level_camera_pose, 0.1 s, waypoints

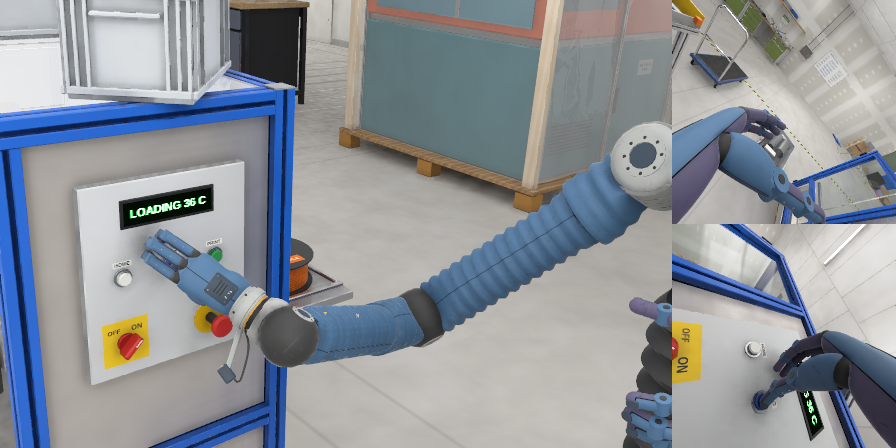R -239 492 1098, -64 0 77, -54 -71 -45, 37, tips 15 15 144, 22 67 142, 6 67 142, -10 68 138. L 298 352 628, -95 5 31, 29 -25 92, 116, tips 15 27 139, 23 -111 142, 6 -111 142, -11 -111 137. Camera 1401, 2 36 93, 100 -5 0
R440623524436500577446429455037t500500500i500500500m500500500r500500500 L575588407405505531529475592116t500500500i500500500m500500500r500500500

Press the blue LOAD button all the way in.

R453623509436500577446429455073t500480497i501519500m500519500r500519500
